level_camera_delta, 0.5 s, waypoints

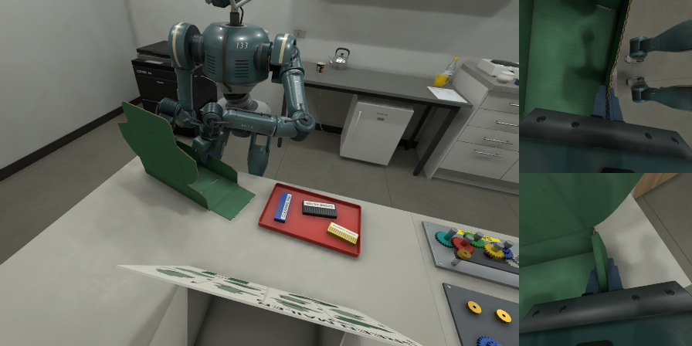R -366 554 722, -30 83 -47, -84 1 55, 9. L -175 539 731, -23 96 17, 54 -2 84, 3. Base. Camera 1387, 4 63 77, 100 -6 0

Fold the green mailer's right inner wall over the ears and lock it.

R501503499499500500498 L500504500501500499497 B500500500
